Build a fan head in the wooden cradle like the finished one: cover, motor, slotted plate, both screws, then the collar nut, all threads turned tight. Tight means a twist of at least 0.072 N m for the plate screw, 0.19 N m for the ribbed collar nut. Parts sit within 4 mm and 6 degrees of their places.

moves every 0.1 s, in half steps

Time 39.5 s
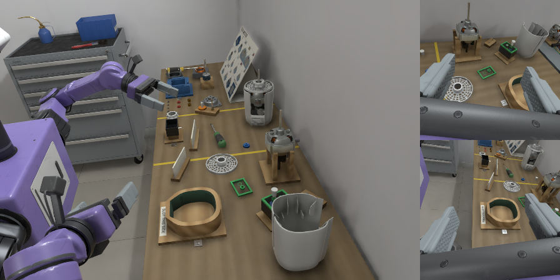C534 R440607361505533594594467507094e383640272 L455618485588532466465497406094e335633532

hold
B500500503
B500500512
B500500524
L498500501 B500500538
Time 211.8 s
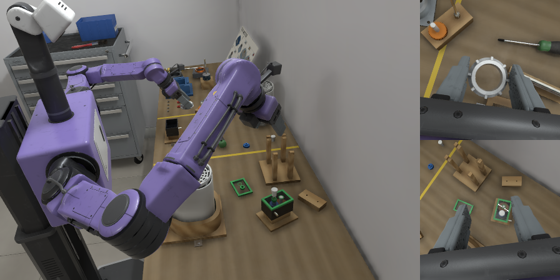C534 R526613424537582544576500435058e457602340 L460664567556582513522501402056e349626575

L566420357499528498500
L561422354499528498500
L556426351499528498500
L549428348500528500500e622456500
L542432344500530500500e625458491
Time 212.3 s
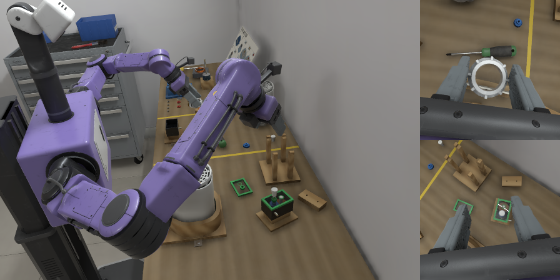C534 R526613424537582544576500435058e457602340 L474647535557582501501501400056e373618578

L535434341500530500500
L529438337500532500500
L523440336499532498500
L516444334499532498500
L512446332499534498500
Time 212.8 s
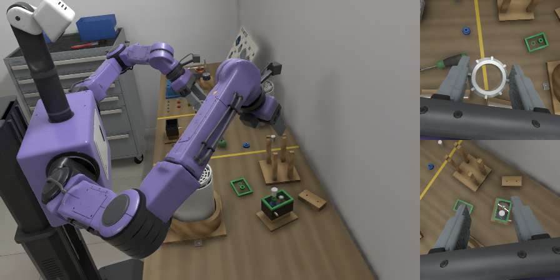C534 R526613424537582544576500435058e457602340 L481634502556582489479501402056e398608572

L505452330499534498500
L498456328498536501500e603460420
L491462326497536500500e597466413
L487466327500536500500e591470407
L481472326499536498500
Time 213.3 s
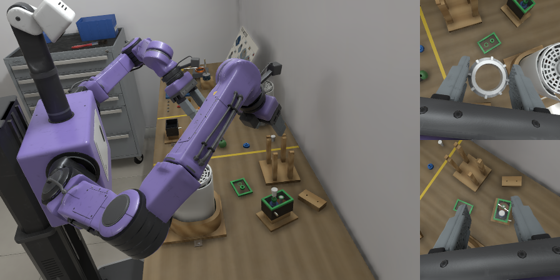C534 R526613424537582544576500435058e457602340 L481626471552582477459501409056e419599555

L474476327499536498500
L470482328499538498500
L466490333499538498500
L467508356497532500500
L472530388497526500500
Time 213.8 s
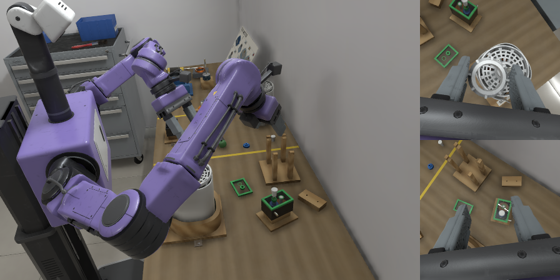C534 R526613424537582544576500435058e457602340 L474622433544582464435501424056e433594533

L484558433
L493578469
L499578493
L501564502
L501538502
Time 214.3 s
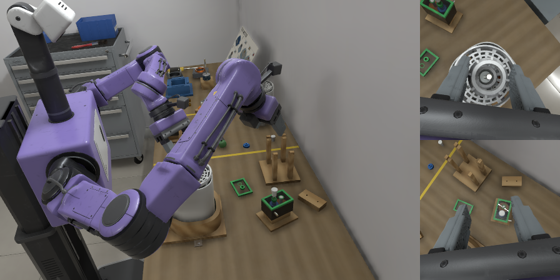C534 R526613424537582544576500435058e457602340 L472636424541582460430501428056e437600528

hold
hold
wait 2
L501502502
L501506502
L501510502
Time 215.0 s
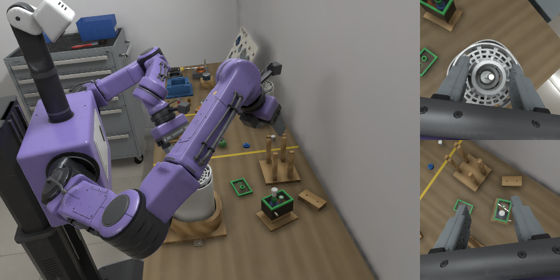C534 R526613424537582544576500435058e457602340 L472638424541582460430501428056e438601529

L500512500
L500514500
L500516500
L500516500
L500514500
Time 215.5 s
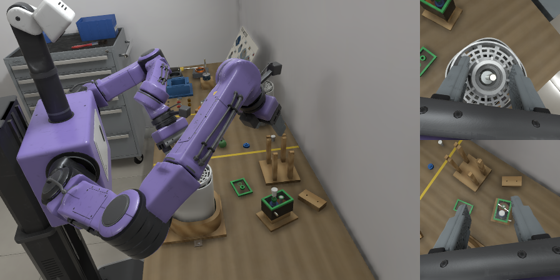C534 R526613424537582544576500435058e457602340 L472641424541582461430501428056e438602529

L500510500
L498508501
hold
L500500500
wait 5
L500500500500500500516
hold
hold
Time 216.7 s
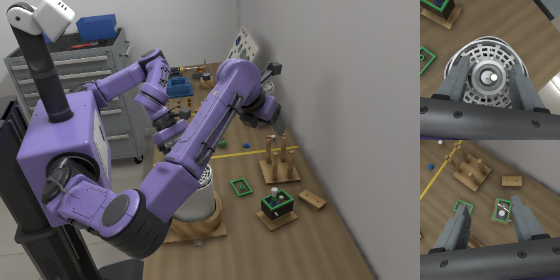C534 R526613424537582544576500435058e457602340 L472642424541582460430501428056e438603529

hold
hold
hold
L500500503501478504500
L501500507506436511500
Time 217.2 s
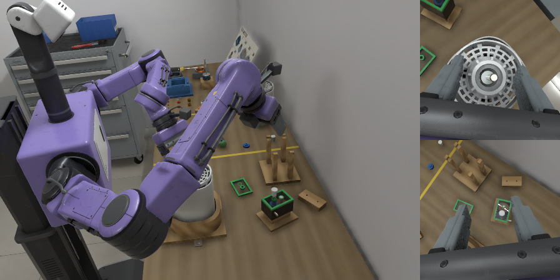C534 R526613424537582544576500435058e457602340 L472643424542582461432500427072e438603529

L500502510510396518500
L499502511511370522500
L496504511506362526500
L495502509502360527500
L493502511496360527500
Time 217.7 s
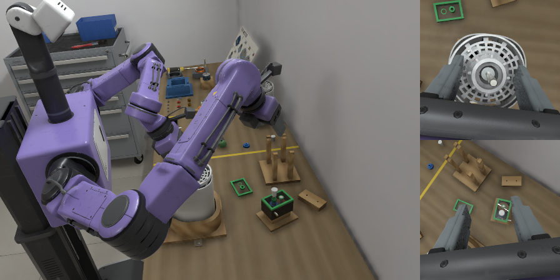C534 R526613424537582544576500435058e457602340 L472643426543590503508499400072e437592508

L491502508491362523500
L489502506487362521500
L491502502481362518500
L492502499477362516500
L493502498473362512500
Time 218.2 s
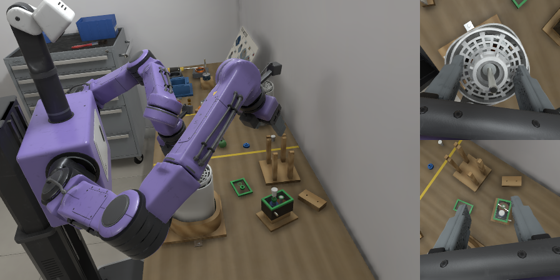C534 R526613424537582544576500435058e457602340 L471643427513597522587499451072e438594495

L495502497474362506500
L497500497472362500500
L497500497473362496500
L499500496474362490500
L500500497480384491500
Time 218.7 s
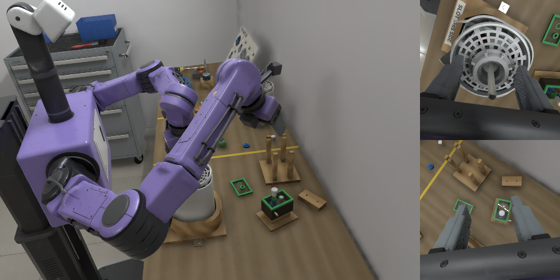C534 R526613424537582544576500435058e457602340 L470644426498600508593499536072e442604500

L500500497488426492500
L500500500495466497460
L500500500499490498460
L500500500500498500460
L500500500500500500490
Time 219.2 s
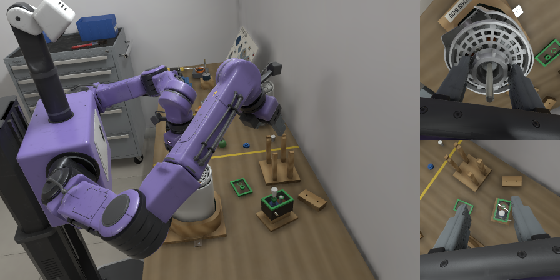C534 R526613424537582544576500435058e457602340 L470644426500600500570500572056e443608503

L500502500500528500490
L500504500500574500490
L500504500500618500500
L500504500500644500500
L500504500500652500500
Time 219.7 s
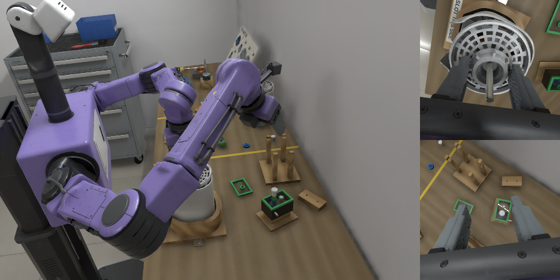C534 R526613424537582544576500435058e457602340 L470644426500600500598500518056e443606504

L500504500500654500500
L499504498502654499500
L499504498502656499500
L499504498502656499500
L497504500500656500500
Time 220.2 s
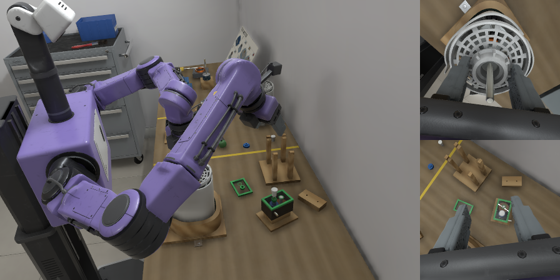C534 R526613424537582544576500435058e457602340 L470644426500600500562500421056e441601504

L497504500500656500500
L497504500500656500500
L497504500502656499500
L497504500502656499500
L498504501503656500500
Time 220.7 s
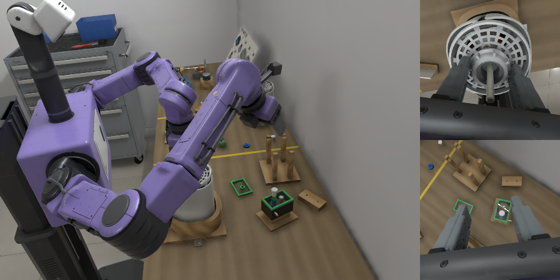C534 R526613424537582544576500435058e457602340 L470644426501600500459500409056e440597504

L498504501503654500500
L498504501503654500500
L498504501502654499500
L498504501502656499500
L498504501502656499500
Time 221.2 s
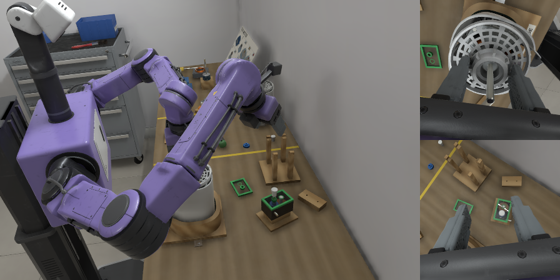C534 R526613424537582544576500435058e457602340 L470644426500600500400500493056e439595504

L498504501502656499500
L498504501502656499500
L498504501502656499500
L498504501500656500500
L498504501500656500500
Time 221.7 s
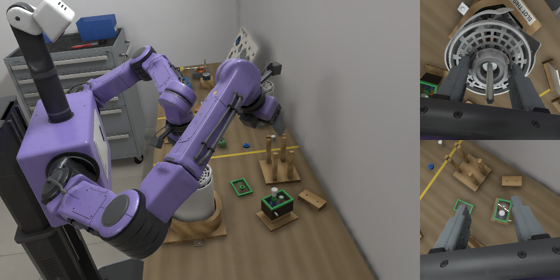C534 R526613424537582544576500435058e457602340 L470644426500600500439500579056e438593503

L500504500500656500500
L500504500500630500500
L500504500500582500500
L500504500500538500500
hold
